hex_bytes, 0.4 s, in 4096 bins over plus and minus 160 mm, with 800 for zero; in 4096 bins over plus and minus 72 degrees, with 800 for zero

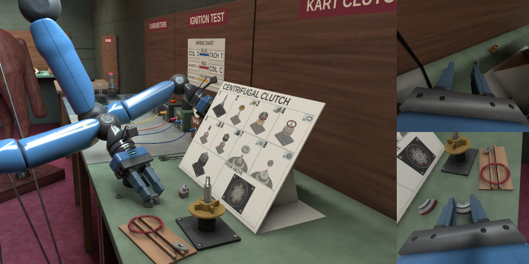R -108 359 781, 61 61 -51, -64 0 -77, 33. L 114 268 1187, 81 54 -22, -26 0 -97, 39. Base. Camera 1234, 0 25 97, 100 -2 0

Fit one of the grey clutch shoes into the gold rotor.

8DC80779C7E8800811B698418588787FA80080495E800800800
